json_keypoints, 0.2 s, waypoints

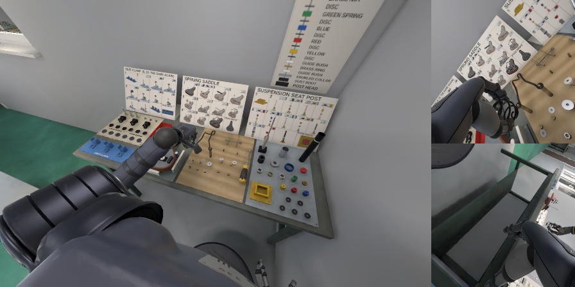R 229 -164 702, 95 -2 -30, -5 98 -22, 96, tips 15 -12 123, 21 106 124, 4 106 125, -13 107 122, -28 104 102. L 442 382 943, 18 20 -96, -97 -14 -21, 32, tips 15 -20 124, 24 -65 125, 6 -69 125, -10 -43 56, -22 -42 51. Head 32 49. Camera 117 41 1447, 56 35 -75, 52 -85 0
{"right": {"points": [114.9, -161.1, 738.2, 232.2, -220.1, 715.0, 226.7, -107.0, 689.9], "thumb": [15.0, -12.1, 123.1], "index": [21.1, 105.7, 124.2], "middle": [4.0, 106.3, 125.3], "ring": [-12.5, 106.7, 121.6], "little": [-28.1, 104.4, 102.2]}, "left": {"points": [420.8, 357.6, 1058.5, 416.8, 378.3, 937.5, 467.4, 385.9, 948.5], "thumb": [15.0, -20.1, 124.2], "index": [24.2, -65.4, 125.0], "middle": [5.7, -69.4, 125.4], "ring": [-10.0, -43.0, 55.8], "little": [-21.8, -41.5, 50.9]}, "head": [0.551, 0.849]}

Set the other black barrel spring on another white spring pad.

{"right": {"points": [114.8, -161.2, 737.9, 232.1, -220.2, 714.8, 226.7, -107.1, 689.6], "thumb": [14.9, -12.0, 123.1], "ring": [-12.6, 106.7, 121.6]}, "left": {"points": [388.5, 397.3, 1072.8, 390.1, 420.0, 953.5, 426.4, 425.7, 960.9], "thumb": [16.2, -35.0, 121.2], "index": [23.2, -59.2, 123.3], "middle": [5.6, -60.9, 122.5], "ring": [-9.9, -42.6, 55.8], "little": [-21.1, -40.8, 51.7]}}
